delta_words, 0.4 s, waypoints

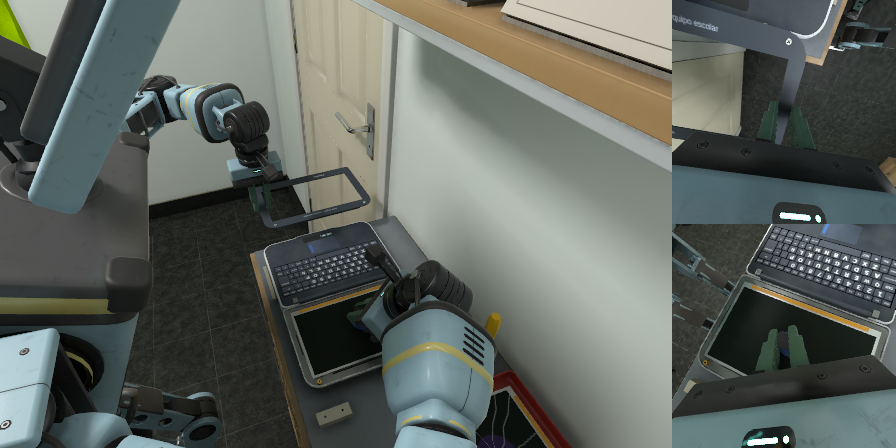R 19 593 452, -51 75 43, 58 -7 81, 14. L -195 574 758, 0 100 0, -94 0 -35, 17. Base. Camera 663, -2 65 76, 100 3 0

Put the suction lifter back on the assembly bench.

R left 4 up 8 near 6 tipaway 10 tipright 7 close 14 L near 1 cw 1 close 17 B500500500
